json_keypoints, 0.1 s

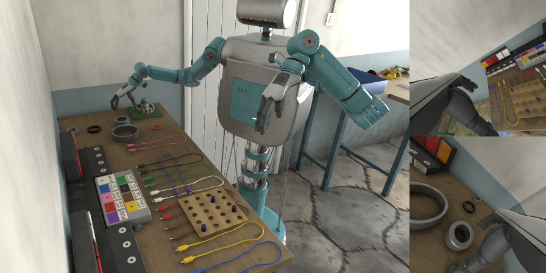R 310 -635 929, -1 0 -100, 82 -57 -1, 91, tips 15 -7 124, 21 99 126, 4 100 125. L 489 265 1215, 0 0 -100, -100 0 0, 96, tips 15 12 123, 21 -106 124, 4 -106 125. Base. Camera 1197 582 1578, -69 -53 -49, -62 78 3
{"right": {"points": [310.6, -635.3, 1049.0, 263.9, -603.8, 929.3, 355.3, -667.1, 928.6], "thumb": [14.9, -6.7, 124.2], "index": [20.7, 98.7, 126.3], "middle": [4.5, 100.2, 125.1]}, "left": {"points": [489.3, 264.8, 1334.9, 431.3, 264.8, 1214.9, 547.3, 264.8, 1214.9], "thumb": [15.2, 12.0, 123.1], "index": [21.2, -105.7, 124.2], "middle": [4.1, -106.2, 125.3]}, "base": [0.0, 0.0, 0.000]}

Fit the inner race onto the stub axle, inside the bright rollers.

{"right": {"points": [337.9, -629.5, 1037.0, 291.9, -598.2, 917.1, 383.0, -661.3, 916.9], "thumb": [14.9, -6.3, 124.0], "index": [20.8, 103.3, 124.7], "middle": [4.5, 100.0, 125.1]}, "left": {"points": [489.3, 264.9, 1334.8, 431.3, 264.8, 1214.8, 547.3, 264.8, 1214.8]}, "base": [0.1, 0.2, 0.000]}
